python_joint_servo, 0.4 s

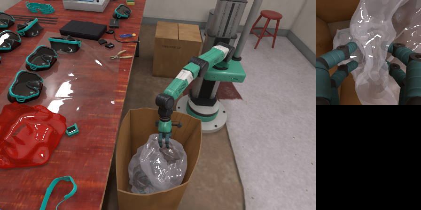R joints 37 75 34 19 60 -33, 685 -383 450, 32 11 -94, 93 -23 29, 37, tips 18 -25 147, 18 28 147, -18 27 147, -18 -27 147. Torso joints 402. Camera 1338 -478 1373, -72 3 -70, -3 100 8
arm.servo_j([0.646, 1.318, 0.596, 0.329, 1.053, -0.571])
arm.gripper.move(0.037)
arm.move_thumb(0.018, -0.025, 0.147)
arm.move_index(0.018, 0.028, 0.147)
arm.move_middle(-0.018, 0.027, 0.147)
arm.move_ring(-0.018, -0.027, 0.147)
torso.move(0.402)

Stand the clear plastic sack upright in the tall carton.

arm.gripper.move(0.023)
arm.move_thumb(0.018, -0.017, 0.147)
arm.move_index(0.018, 0.020, 0.147)
arm.move_middle(-0.018, 0.020, 0.147)
arm.move_ring(-0.018, -0.018, 0.147)
